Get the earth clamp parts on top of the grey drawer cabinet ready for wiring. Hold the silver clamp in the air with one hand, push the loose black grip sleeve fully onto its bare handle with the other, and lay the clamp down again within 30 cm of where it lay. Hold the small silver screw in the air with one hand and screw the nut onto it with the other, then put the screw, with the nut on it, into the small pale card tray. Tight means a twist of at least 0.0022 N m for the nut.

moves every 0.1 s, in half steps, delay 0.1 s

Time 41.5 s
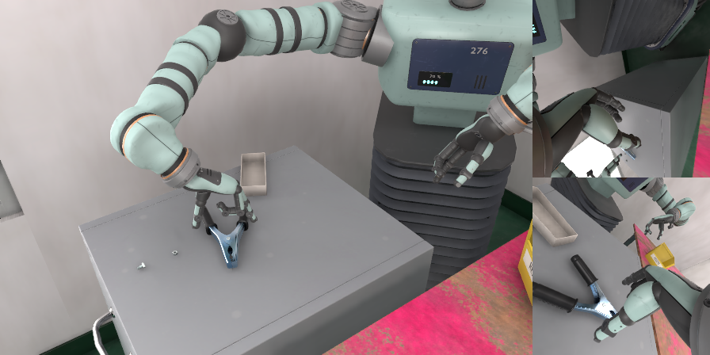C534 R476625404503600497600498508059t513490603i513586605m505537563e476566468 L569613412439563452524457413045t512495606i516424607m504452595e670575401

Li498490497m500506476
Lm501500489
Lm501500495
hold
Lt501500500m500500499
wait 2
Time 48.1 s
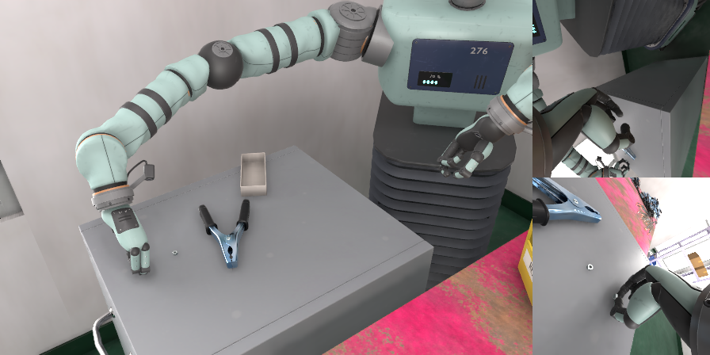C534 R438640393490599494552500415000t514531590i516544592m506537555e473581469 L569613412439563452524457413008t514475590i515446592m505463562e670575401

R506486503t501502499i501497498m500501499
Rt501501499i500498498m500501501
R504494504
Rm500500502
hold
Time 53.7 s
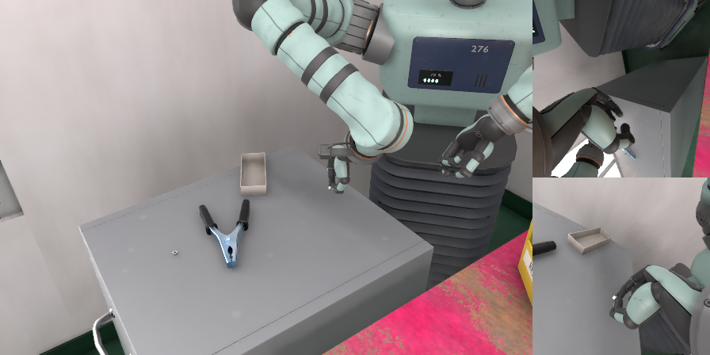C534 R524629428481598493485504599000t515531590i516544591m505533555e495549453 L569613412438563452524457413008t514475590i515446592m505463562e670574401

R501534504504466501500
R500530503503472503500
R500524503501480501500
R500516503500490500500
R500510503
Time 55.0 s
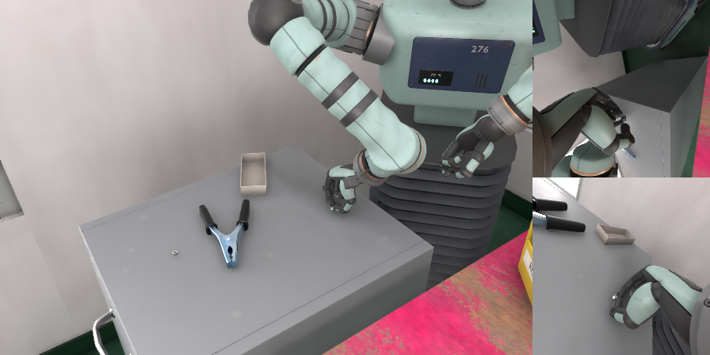C534 R524640428482598491456500590000t515531590i516544591m505533555e501553447 L569613412438562452524457413008t514475590i515446592m505463562e670574401

hold
hold
R501498501t500501499i500499499
R501500501t500501500i500499500
Rt500499500i500501500
Rt500498500i500502500
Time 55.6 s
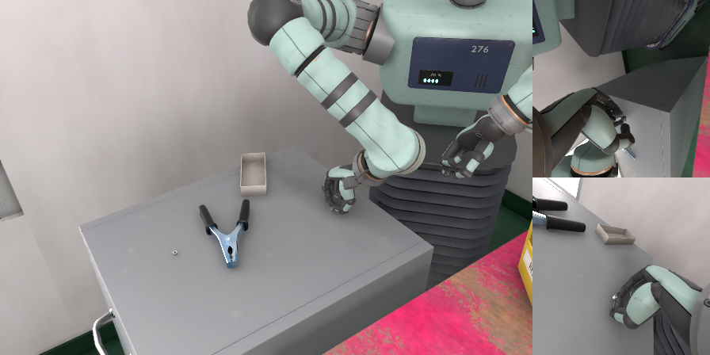C534 R524641428482598491456500590000t515531590i516544591m505533555e501553447 L569613412438562452524457413008t514475590i515446592m505463562e670574401

Rt500497500i500503500
Rt500493500i499508500m500501503
Rt500495500i499508500m500501504
Rt500498500m501501504
Rm500502504
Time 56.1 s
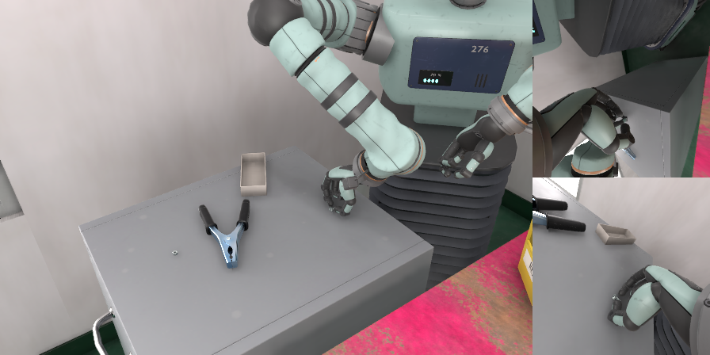C534 R524641428482598491456500590005t515525590i515551591m505534557e501553447 L569613412438562452524457413008t514475590i515446592m505463562e670574401

Rm500502504
R500494503
R500484503
R499468501
R494442500500498500500
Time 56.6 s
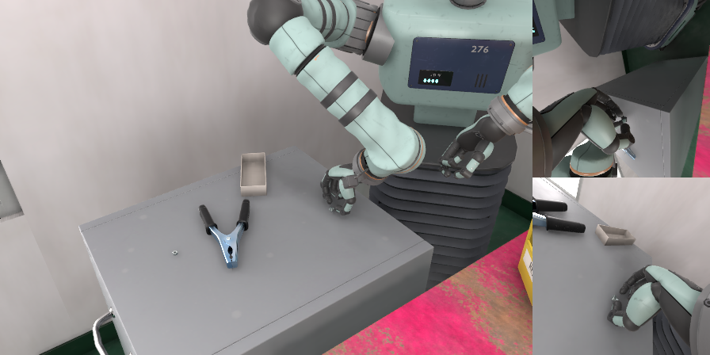C534 R524639428482598491456500590007t515525590i515554591m505536562e500553448 L569613412438563452524457413008t514475590i515446592m505463562e670574401

R486424497501496499500
R454440487503490497500 L493498504503498497500
R420464475504482496500 L482500507507496493500
R404482467506478494500 L464504512514492489500
R400490466506478494500 L453506515519488485500
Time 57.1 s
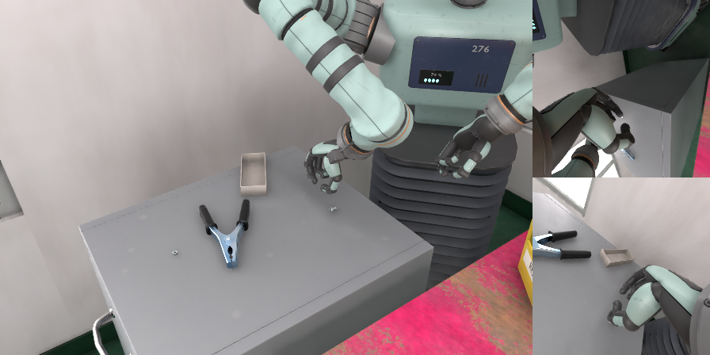C534 R514625425485599492449499586007t515525590i515554591m505536562e497542456 L567614412441565453525459412008t514475590i515446592m505463562e667574400

R400494466504478496500e477508517 L447506518522486482500
R400492466504476496500e471518517 L446504519523484481500
R400492466504476496500e470526512 L446504519524484482500
R400492466504478496500e476526507 L446504519523486483500
R402492467503478497500e479528504 L446506519523486483500
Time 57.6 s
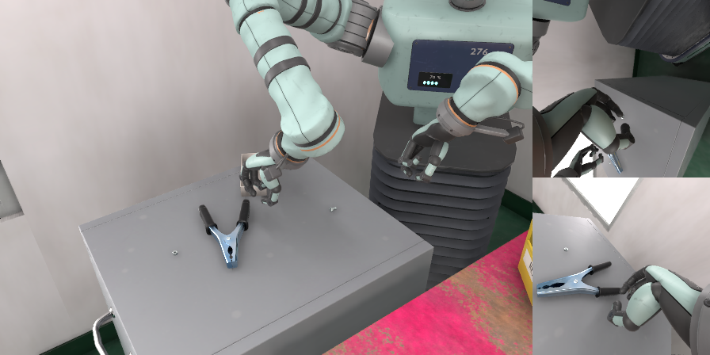C534 R487624415493600495432499573007t515525590i515554591m505536562e489544462 L553617417459583462531473409008t514475590i515446592m505463562e647571398

R402494467503476497500e482530501 L447508518522484482500
R400494466504476496500e489532491 L447506518522484482500
R404498467504478496500e492538486 L447506518523486483500
R424522473503482497500 L446508516523486483500
R444546479503486500500e495560477 L447508515523484483500
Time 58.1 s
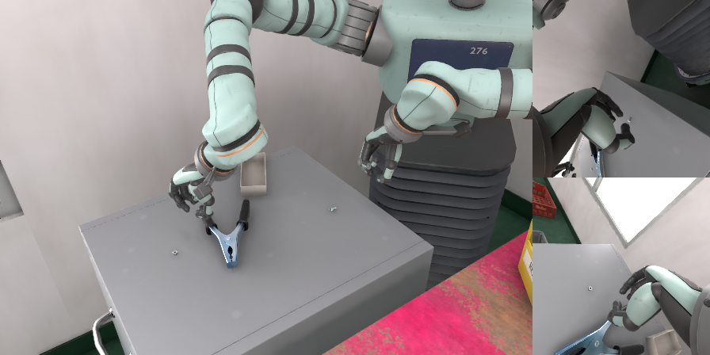C534 R460623406499600499418500557007t515525590i515554591m505536562e485551462 L538620422480595477540487409008t514475590i515446592m505463562e626571402

R470550490 L449510516523484483500
R493538498499496501500 L449516516523486483500
R503520503 L456532515519488485500
L469548511513490490500e450554535
L484546507507494496500e474550522
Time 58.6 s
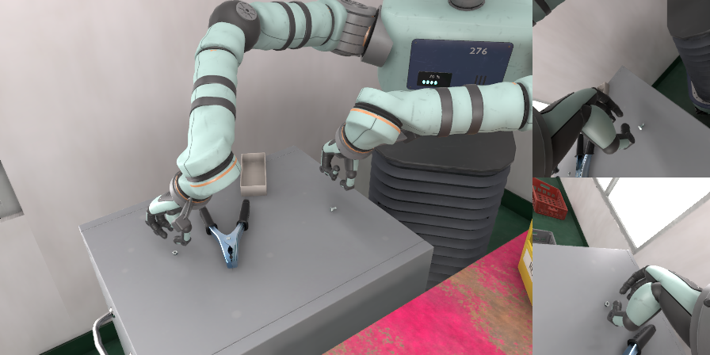C534 R452633403500600500414500552007t515525590i515554591m505536562e483560460 L524626426499600497551498414008t514475590i515446592m505463562e606577412

L499534501
L504518501
hold
hold
hold
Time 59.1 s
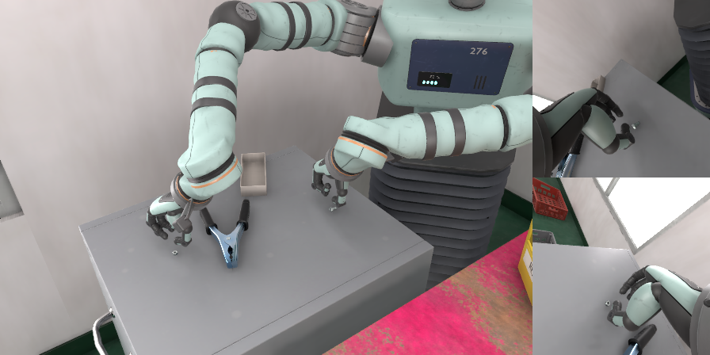C534 R452634403500600500414500551007t515525590i515554591m505536562e483560460 L522634427501600501553500415008t514475590i515446592m505463562e603584415

hold
hold
R504496501
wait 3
R504506501 L504508501500496500500
R506518503 L506520500500494500500
R504524501 L504524499500494500500
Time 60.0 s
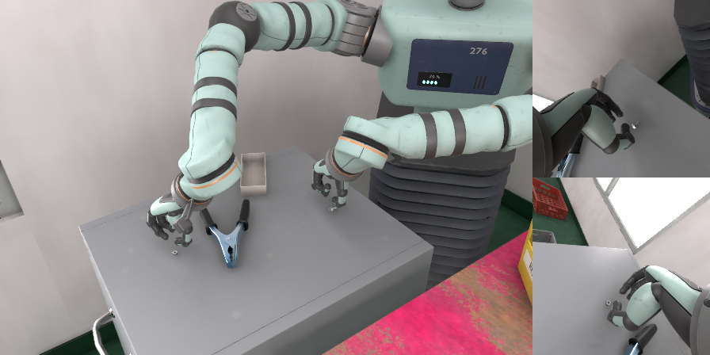C534 R452635403500600500414500552007t515525590i515554591m505536562e483561459 L522635427501600501554500416008t514475590i515446592m505463562e604585414

R504524501500498500500 L503520500
R503516503 L503514503500498500500
R503506503 L503508503
R503500503 L504502501
L504498501
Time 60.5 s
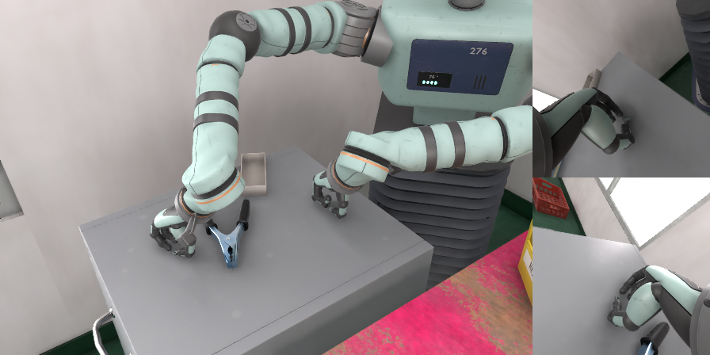C534 R453641403500600500414500551007t515525590i515554591m505536562e483564458 L522641427501600501557500418008t514475590i515446592m505463562e604588414

hold
hold
R501498501t500504500i500495500 Lt501495501i501505500
hold
R501496501 Li501505500
Ri501495500 Lt500497500i500506500
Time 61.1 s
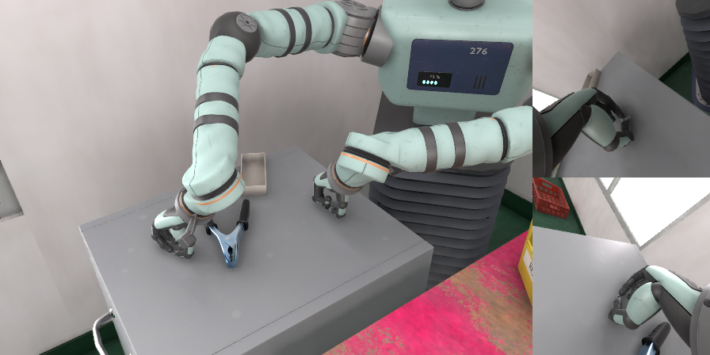C534 R452641403500600500414500551002t515528590i515550591m505536562e483565458 L522641427501600501557500418002t515471591i515450592m505463562e604588414

Rt500502500i501495500
Ri501495500 Lt500501499i500501499
Rt500499500i499500500 Lt500499497i501503497m500500499
Rt500501499i500498498 Lm500500497
Rt500503499i500497498m500500498 Lt501496498i501504498
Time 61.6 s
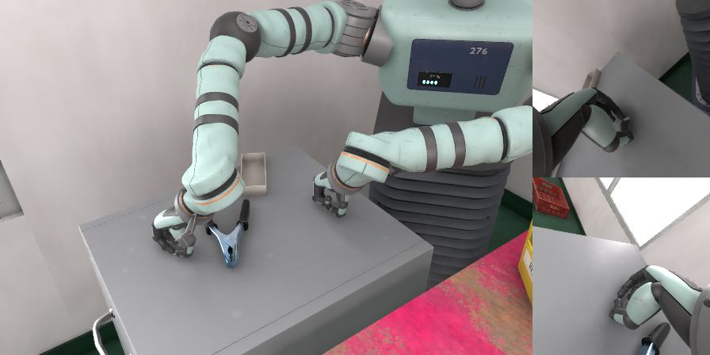C534 R452641402500600500414500551000t515529590i516546592m505536562e483565458 L522641427501600501557500418000t515471590i516454591m505463562e604588414

Rm500500497 Li500503499m500500497
Lm500500497
Rt501504499i501496499m500500497 Lt500496499i500504499
Li501504498m500500497
Lt500495498i501505497
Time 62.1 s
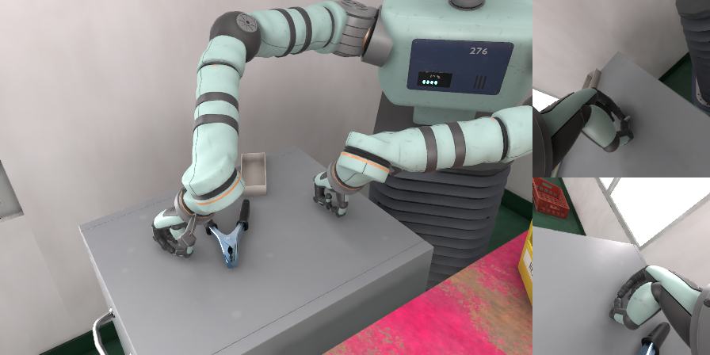C534 R452641402500600500414500551000t515529590i516546592m505536558e483565458 L522641427501600501557500418000t515470590i516454592m505463557e604588414

Lt500494498i501506497m500500498
Rt500504498i500496498m500501499
Lt501494498m500499498
hold
Rt501505498i501495497m500500498
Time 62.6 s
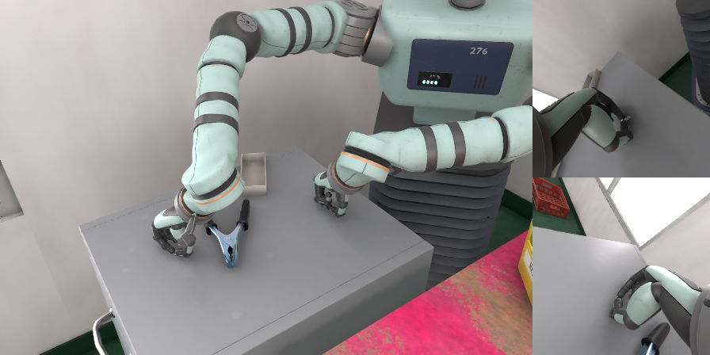C534 R452641402500600500414500551000t515529590i516546592m505537557e483565458 L522641427501600501557500418000t515470590i516454592m505463554e604588414

hold
Rt501506497m500500498
hold
R503496503m500501498 L504496501
R503490503 L504490501
R501484501 L501486501
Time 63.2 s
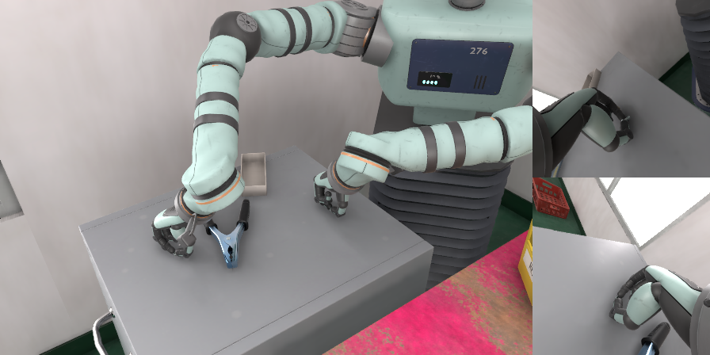C534 R452641403500600500414500551000t515529590i516546592m505537554e483565458 L522641427501600501557500418000t515470590i516454592m505462553e604588414

R503482503t501506497i501494496 L503484503
R503486503 L503486503
hold
L503496503
hold
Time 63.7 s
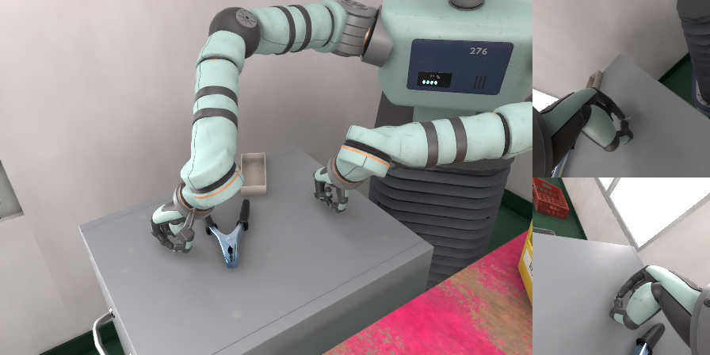C534 R452638403500600500414500551000t515530590i516546592m505538553e483563459 L522638427501600501557500418000t515470590i516454592m505462553e604587414

hold
Lm499502499
hold
Lm499502499
Lm500502500
hold
Lm500501501
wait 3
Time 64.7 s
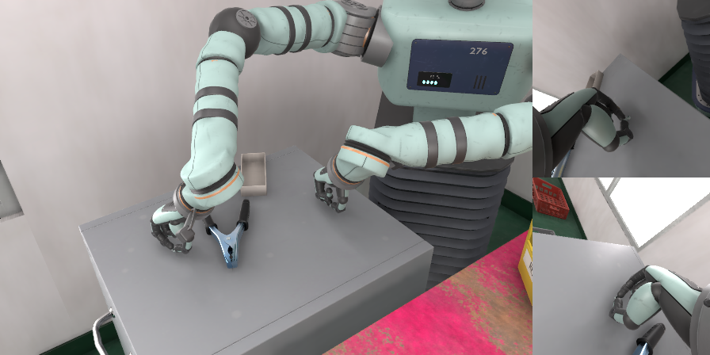C534 R452638403500600500414500551000t515530590i516546592m505538553e483563459 L522638427501600501557500418000t515470590i516454592m504466553e605587414

Ri501494497m499498499
hold
hold
Rm500498500
hold
Rm500499501
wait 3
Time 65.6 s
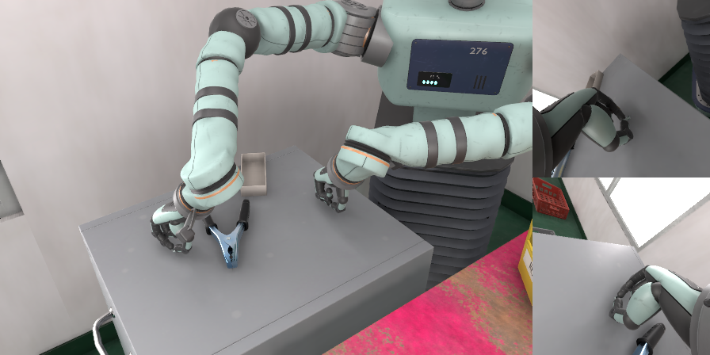C534 R452638403500600500414500551000t515530590i516546592m504535553e483563459 L522638427501600501557500418000t515470590i516454592m504466553e605587414

R504486501 L504480501
R504474501 L503462500500498500500
R504458504497500500500 L499446496503490500500
R508446506496498499500 L496440490507482499500
R518450507489494494500 L492456486510474496500
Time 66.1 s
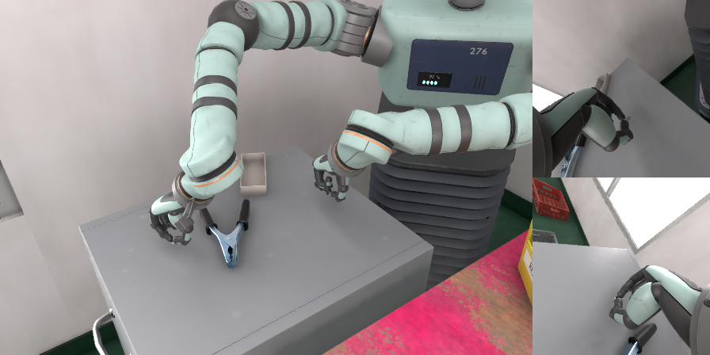C534 R453632403500600499414501551000t515530590i516546592m504535553e483560460 L521630426502600503561501421000t515470590i516454592m504466553e605583413

R530464510482492493500 L489474483514468495500
R532474510478492491500 L489486480514468495500
R532478510476492490500 L489492480513468496500
R534482512479490490500 L490494481513466496500
R534482512479490490500 L492494480513466496500
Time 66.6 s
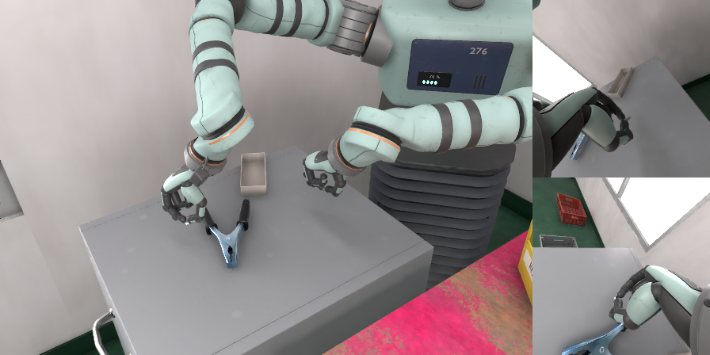C534 R461624404509598480411516542000t515530590i516546592m504535553e477553473 L518625421504599516582506443000t515470590i516454592m504466553e605581413

R535484510476490490500 L490494479513466496500
R532488510476490490500 L489494480514466495500
R532488510479492490500 L490494481514468495500
R532488510479492490500 L490494481513468496500
R535488510479490490500 L489494480513466496500
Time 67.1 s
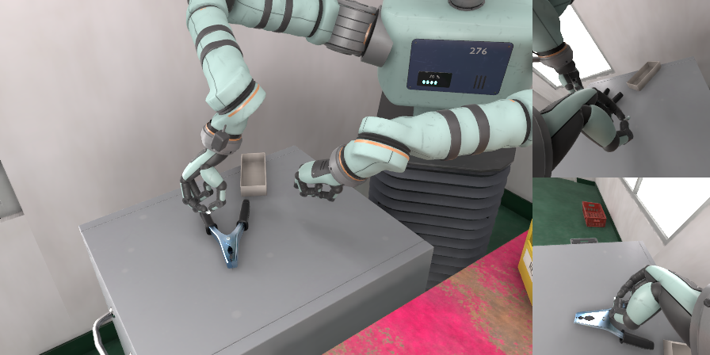C534 R470621406520590461410532529000t515530590i516546592m504535553e471553486 L514624415502595530596507472000t515470590i516454592m504466553e606581413

R535488510476490490500 L490492481513466496500
R532490510476490490500 L490492481513468496500
R532490510479490490500 L490494481513468496500
R534490509479490490500 L490494481513466496500
R534490509478490491500 L493494482513466496500
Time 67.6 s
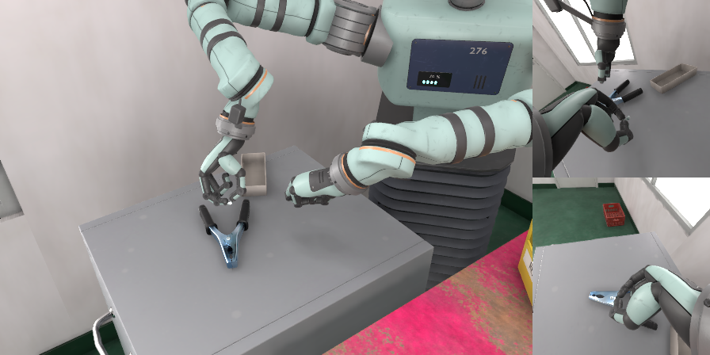C534 R479619408532578446411545512000t515530590i516546592m504535553e468555498 L510623410495591542600504505000t515470590i516454592m504466553e606580413

R534492509478490491500 L493494482513468496500
R535492508476490490500 L492494483513468493500
R535492508478490488500 L489494483513466493500
R534492506478490491500 L490494481513466496500
R537492506478490491500 L492494483513468496500
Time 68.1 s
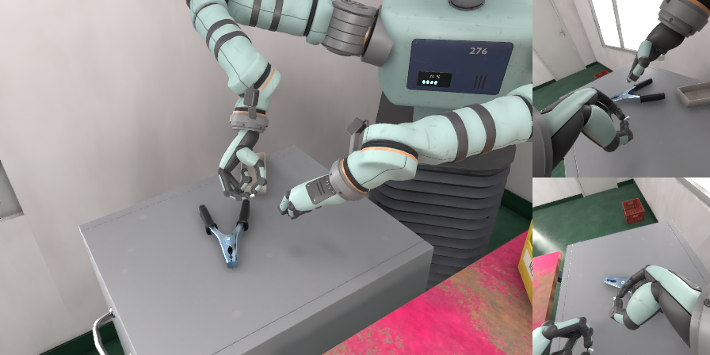C534 R488617409544561434416553493000t515530590i516546592m504535553e467557507 L506622404485585550593495536000t515470590i516454592m504466553e605578413

R538492505476490490500 L495494483510470496500
R537496501479490490500 L497494489509476497500
R534500498483492491500 L497496494507484499500
R531504489489494494500 L500496497
R527508479
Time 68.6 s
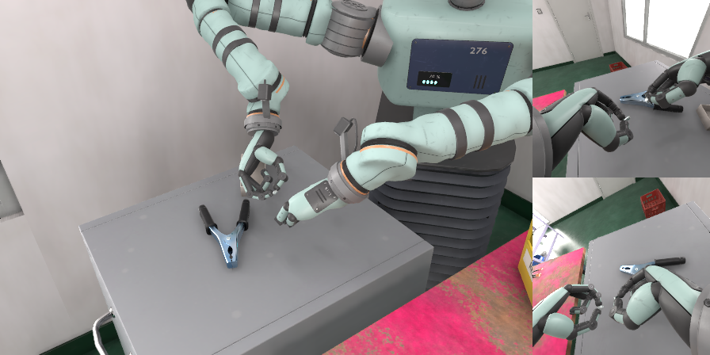C534 R498616409554544428422557476000t515530590i516546592m504535553e466559510 L504621401476581554583489555000t515470590i516454592m504466553e604576414

R522508479497500500500
R514506486
R509500494
hold
hold
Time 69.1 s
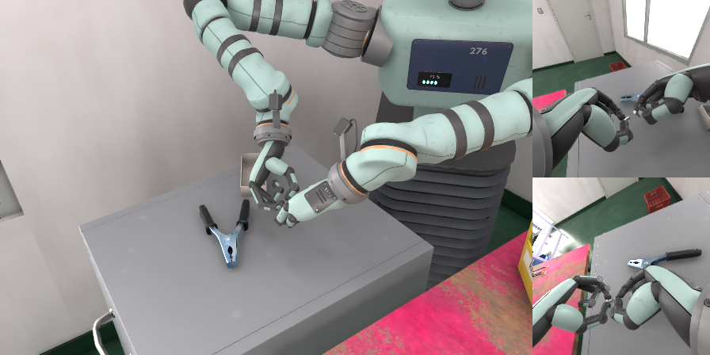C534 R502618405555542428422557474000t515530590i516546592m504535553e466560504 L504621400476581553583489555000t515470590i516454592m504466553e604576414

R501498501
hold
hold
L504496504
hold
L506496503
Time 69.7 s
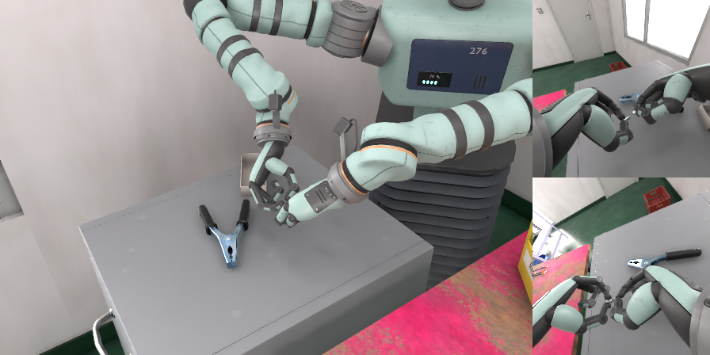C534 R502619405555542428422557474000t515530590i516546592m504535553e466560504 L504621401476581553583489555000t515470590i516454592m504466553e604576414

hold
hold
hold
R504498499500502503500
R507498496500504503500
R507498496500504503500
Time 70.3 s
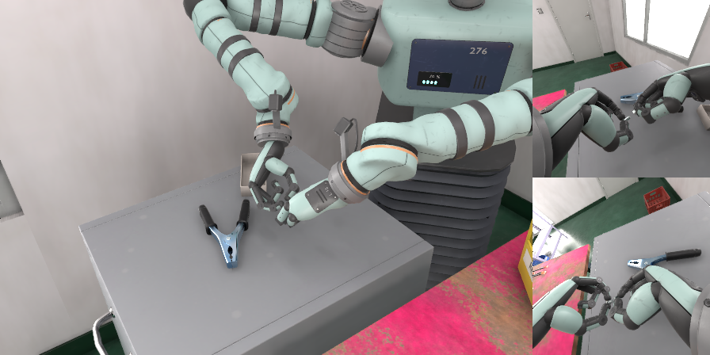C534 R502619404554542427421557475000t515530590i516546592m504535553e466560503 L504621401476581553583489555000t515470590i516454592m504466553e604576414

R507500496499504504500
hold
hold
R503496503
hold
hold
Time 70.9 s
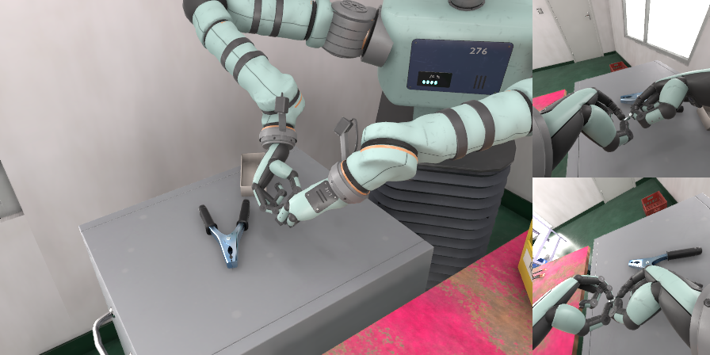C534 R503619403551543426420555477000t515530590i516546592m504535553e466561501 L504621401476581553583489555000t515470590i516454592m504466553e604576414

hold
R503498500500502500500
R504498499
R504498499501502499500e502492490
R506496500509506489500
R504496501516512479500
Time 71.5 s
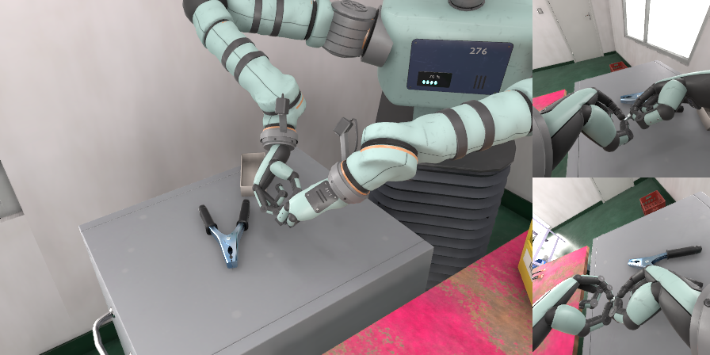C534 R503620403550543425420557479000t515530590i516545592m504535553e466560500 L504621401476581553583489555000t515470590i516454592m504466553e604576414

R504496501519516473500
R504496501519518473500
R504496501519518473500
R504496501519516473500
R503496500519516473500
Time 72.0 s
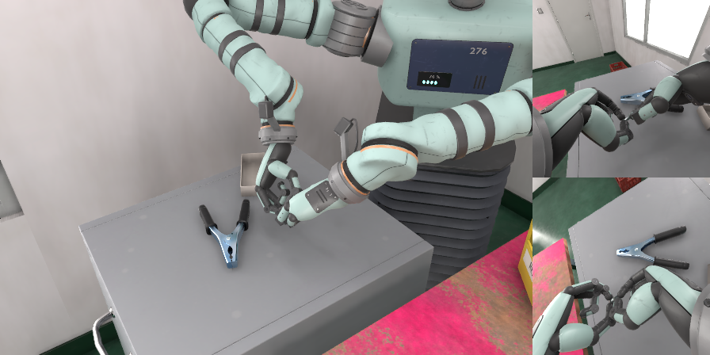C534 R503620403550544425436577503000t515530590i516545592m504535553e467558498 L504621401476581553583489555000t515470590i516454592m504466553e604576414

R503496500520516475500
R504496501520516475500
R504496501519518473500
R504496501519518473500
R504496501519516473500
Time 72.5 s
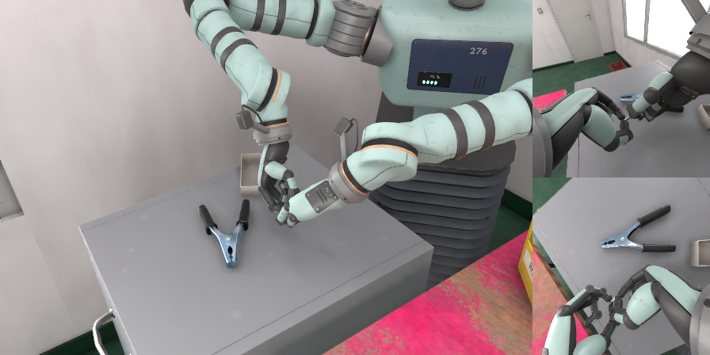C534 R503619403549545425460588527000t515530590i516545592m504535553e467557496 L504621401476581553583489555000t515470590i516454592m504466553e604576414

R503494500519516473500
R503494500519516473500
R504496501519516473500
R504496501520516475500
R501496501520516475500
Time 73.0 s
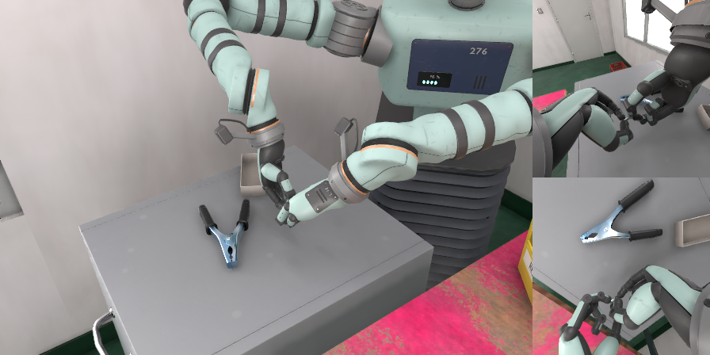C534 R504619403549546426489587547000t515530590i516545592m504535553e468558493 L504621401476581553583489555000t515470590i516454592m504466553e604576414

R501496501519518473500
R503496500517518475500
R503496500517516475500
R503496500519516473500
R503496500519516473500e503504483
